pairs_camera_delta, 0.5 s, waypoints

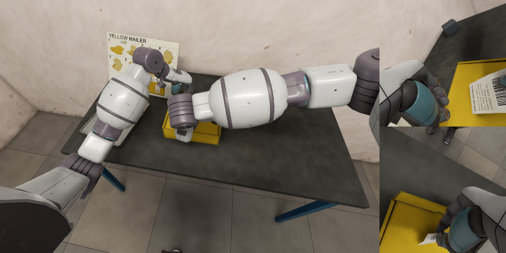R 6 -22 730, 19 -39 90, -32 84 44, 11, tips 21 49 152, 30 64 154, 6 95 153. L -34 -133 806, 0 59 81, -86 41 -30, 5, tips 21 -45 153, 30 -71 155, 5 -71 154. Base. Head 11 54. Camera 1518, 0 -58 -81

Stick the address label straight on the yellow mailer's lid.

R: position x=+13 y=-30 z=+29 rotation rx=+1.9 ry=-2.4 rz=+16.2 grip=-11 thumb thumb_x=+0 thumb_y=+4 thumb_z=-1 index index_x=+0 index_y=-3 index_z=-2 middle middle_x=+0 middle_y=+0 middle_z=+0 | L: position x=-43 y=-10 z=+5 rotation rx=+0.2 ry=+0.2 rz=-0.2 grip=+1 thumb thumb_x=+0 thumb_y=+0 thumb_z=+0 index index_x=+0 index_y=-1 index_z=+0 middle middle_x=+0 middle_y=+0 middle_z=+0 | base forward=+0 left=+0 turn_left=+0.0
